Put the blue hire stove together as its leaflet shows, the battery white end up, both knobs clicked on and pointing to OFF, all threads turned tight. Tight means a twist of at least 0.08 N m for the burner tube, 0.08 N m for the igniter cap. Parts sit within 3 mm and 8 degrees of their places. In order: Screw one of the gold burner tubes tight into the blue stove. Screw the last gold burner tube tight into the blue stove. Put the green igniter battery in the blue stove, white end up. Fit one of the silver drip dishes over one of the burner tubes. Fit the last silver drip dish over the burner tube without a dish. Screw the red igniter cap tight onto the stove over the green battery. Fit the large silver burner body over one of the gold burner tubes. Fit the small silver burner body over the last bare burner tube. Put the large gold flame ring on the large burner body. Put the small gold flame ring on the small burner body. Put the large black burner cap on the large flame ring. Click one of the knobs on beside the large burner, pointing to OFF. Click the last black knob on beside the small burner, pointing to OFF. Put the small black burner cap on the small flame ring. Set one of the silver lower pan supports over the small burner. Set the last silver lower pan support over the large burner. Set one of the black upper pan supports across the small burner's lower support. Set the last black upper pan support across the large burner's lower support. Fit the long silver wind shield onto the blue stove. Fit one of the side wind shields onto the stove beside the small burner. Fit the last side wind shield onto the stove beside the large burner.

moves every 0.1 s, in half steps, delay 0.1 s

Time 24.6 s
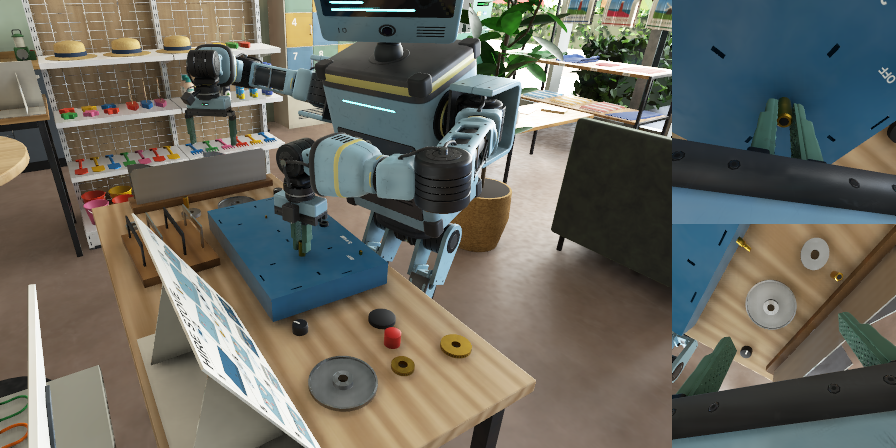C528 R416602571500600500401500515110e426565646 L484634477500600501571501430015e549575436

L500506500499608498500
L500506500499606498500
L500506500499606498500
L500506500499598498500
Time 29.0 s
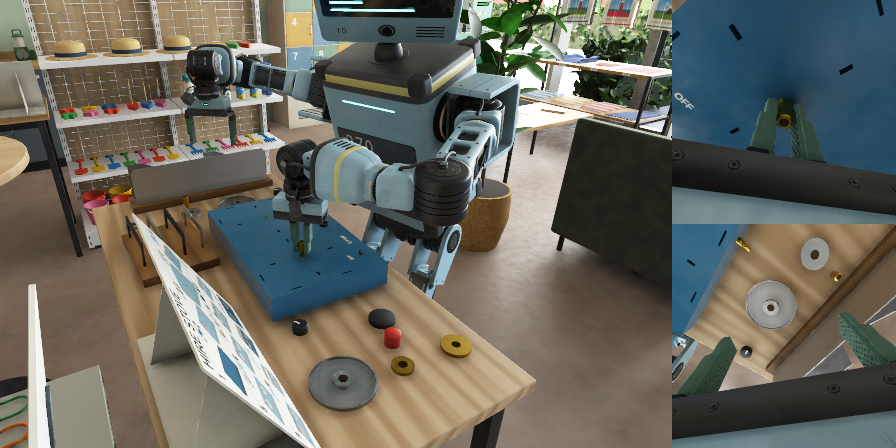C528 R416602571500600500401500515110e426565646 L484634477500600500403500526014e549581436

L500500500500508500500
L500500500500546500500
L500500500500586500500
L500500500499602498500
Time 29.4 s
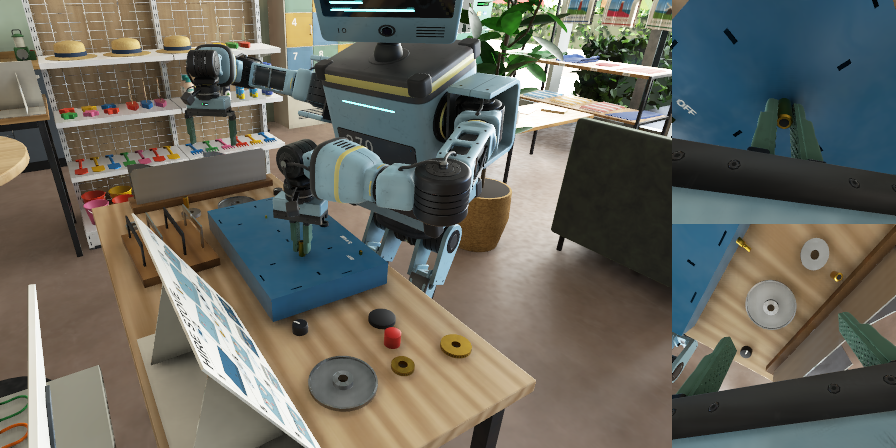C528 R416602571500600500401500515110e426565646 L484634477500600500413500548014e549580436

L500500500499604498500e498488501
L500500500499606498500
L500500500499606498500
L500500500499604498500
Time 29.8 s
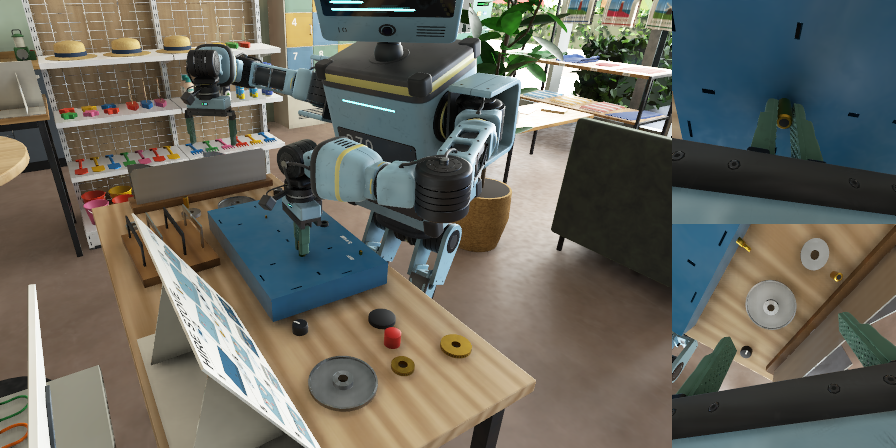C528 R416602571500600500401500515110e426565646 L484634477499600500474499597014e549579436

L500500500499606498500e496488500
L500500500498606496500
L500500500498606496500
L500500500499606498500
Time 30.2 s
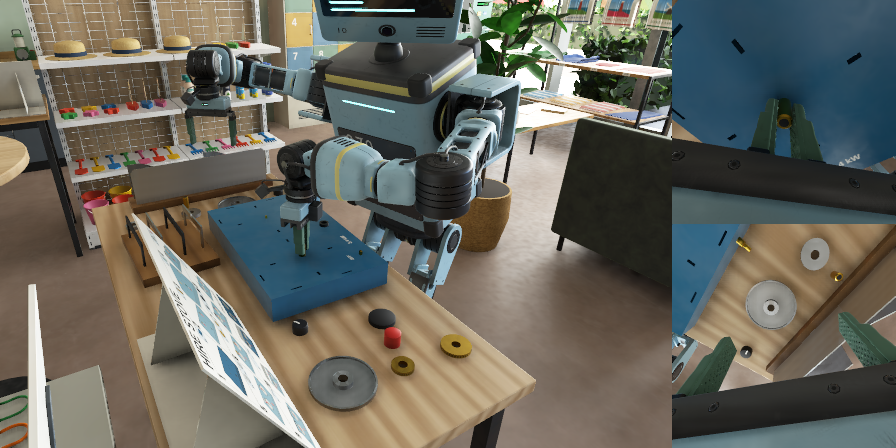C528 R416603571500600500401500515110e426565646 L484634477500600501551500586014e549577436

L500500500499606498500
L500500500499606498500e498488501
L500500500499608498500
L500500500499606498500
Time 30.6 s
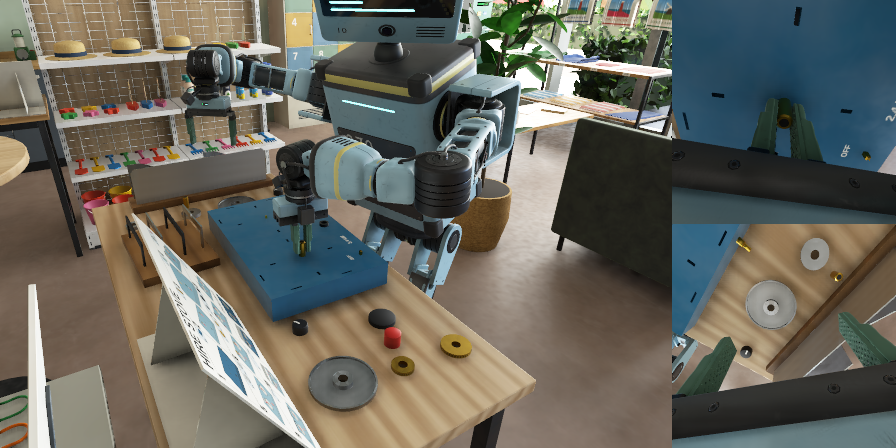C528 R416602571500600500401500515110e426565646 L484634477500600501598500522014e549576436

L500500500499606498500
L500500500499606498500
L500500500499606498500e498488501
L500500500499604498500
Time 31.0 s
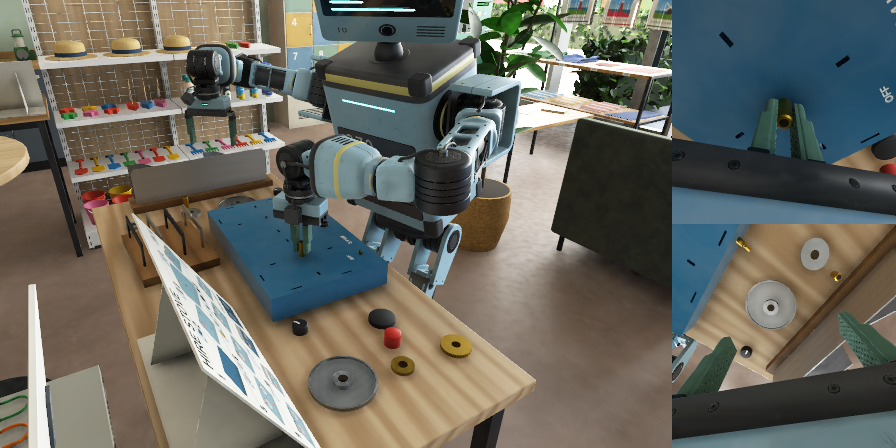C528 R416602571500600500401500515110e426565646 L484634477500600501583501444014e549575436

L500500500499606498500
L500500500499608498500
L502500499499606498500
L502500499499604498500e497490499
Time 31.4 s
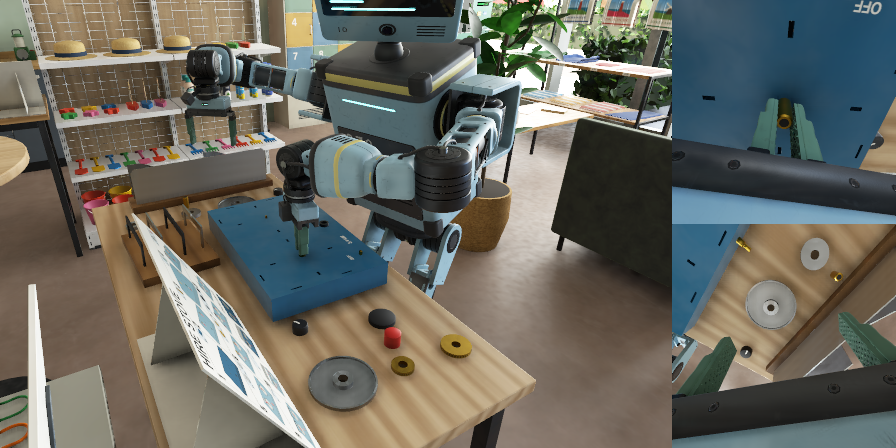C528 R416603571500600500401500515110e426565646 L484634477499600501517501401014e549575436

L502500499499598498500
L502500499497562499500
hold
hold
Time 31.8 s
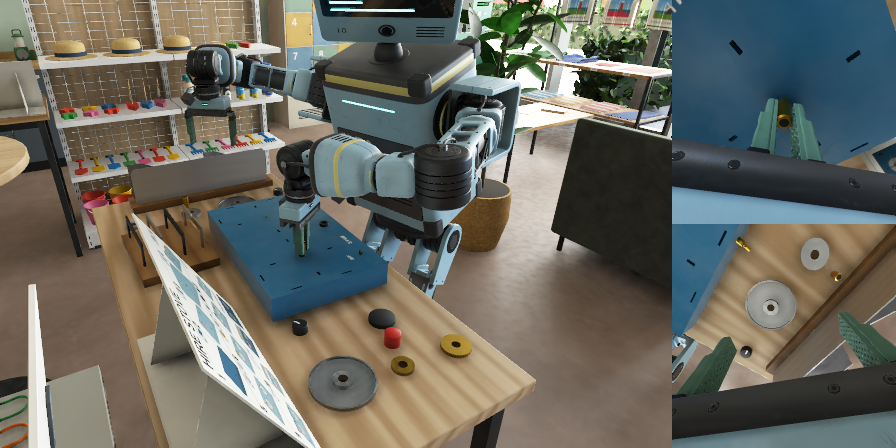C528 R416603571500600500401500515110e426565646 L484634477499600501461500408014e549573436

hold
L502498499499500498510
hold
hold
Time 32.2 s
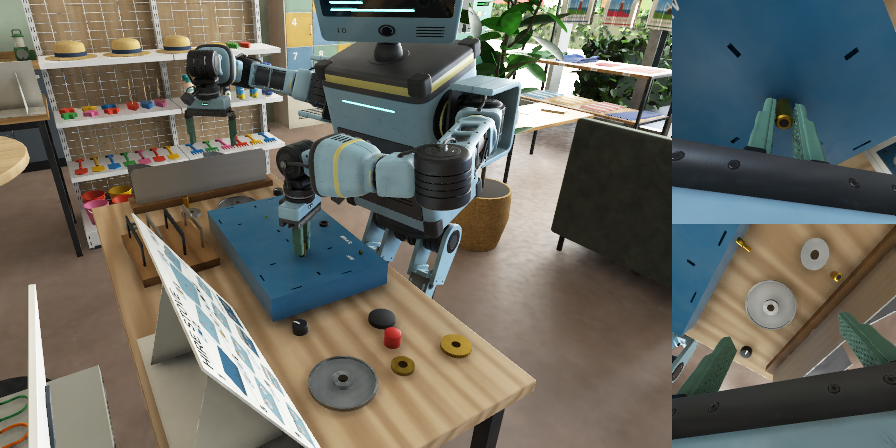C528 R416602571500600500401500515110e426565646 L484634477500600501461501408024e549573436

hold
L498502501498476501500
L498500501498432501500
L500500500500404500500e500502500
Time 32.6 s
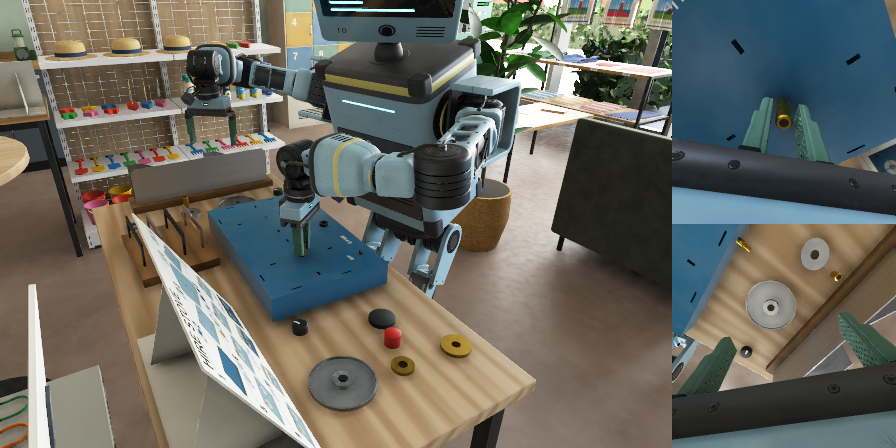C528 R416603571500600500401500515110e426565646 L484634477500600500483500401024e548574436

L500500500501394502500
L500500500499394503500
L500500500500394500500e500502500
L500500500500396500500
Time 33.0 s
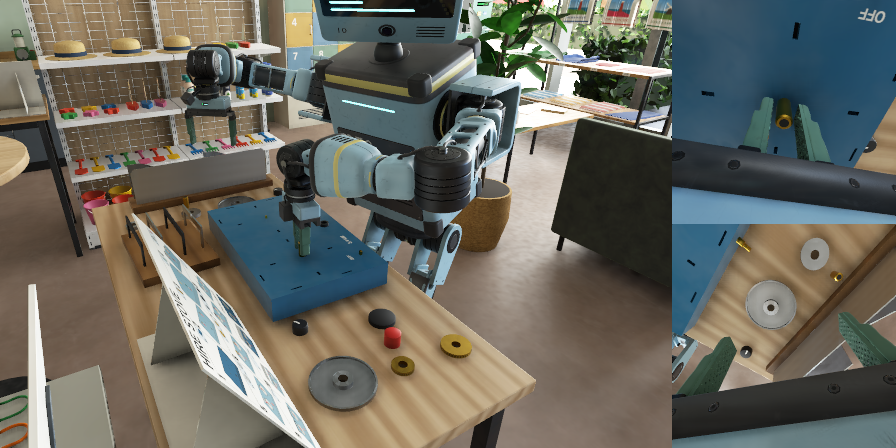C528 R416603571500600500401500515110e426565646 L484634477500600500560500420024e548574436

L500500500499394503500
L500502500499394503500e500504500
L500500500500396500500
L500500500500394500500
